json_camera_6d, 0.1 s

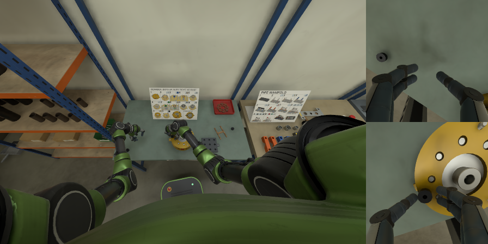R -84 116 994, 1 50 87, 96 25 -16, 35, tips 0 -27 145, 12 25 147, -12 26 146. L -353 118 979, 0 50 87, 79 -53 30, 35, tips 0 26 145, 12 -25 147, -12 -26 147. Base. Head -11 60. Camera 1828, 0 -50 -87
{"right": {"position": [-0.084, 0.116, 0.994], "rotation": [0.295, -0.829, 0.476, 0.955, 0.249, -0.158], "gripper": 0.035, "thumb": [0.000, -0.027, 0.145], "index": [0.012, 0.025, 0.147], "middle": [-0.012, 0.026, 0.146]}, "left": {"position": [-0.353, 0.118, 0.979], "rotation": [-0.611, -0.686, 0.394, 0.791, -0.531, 0.302], "gripper": 0.035, "thumb": [0.000, 0.026, 0.145], "index": [0.012, -0.025, 0.147], "middle": [-0.012, -0.026, 0.147]}, "base": [0.000, 0.000, 0.000], "head": [-0.186, 1.050]}

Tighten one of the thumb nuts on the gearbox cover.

{"right": {"position": [-0.086, 0.112, 0.992], "rotation": [-0.356, -0.810, 0.466, 0.934, -0.312, 0.172], "gripper": 0.035, "thumb": [0.000, -0.026, 0.146], "index": [0.012, 0.025, 0.147], "middle": [-0.012, 0.026, 0.146]}, "left": {"position": [-0.353, 0.118, 0.979], "rotation": [-0.611, -0.686, 0.394, 0.791, -0.532, 0.302], "gripper": 0.034, "thumb": [0.000, 0.027, 0.145], "index": [0.012, -0.025, 0.147], "middle": [-0.012, -0.026, 0.147]}, "base": [0.000, 0.000, 0.000], "head": [-0.186, 1.050]}
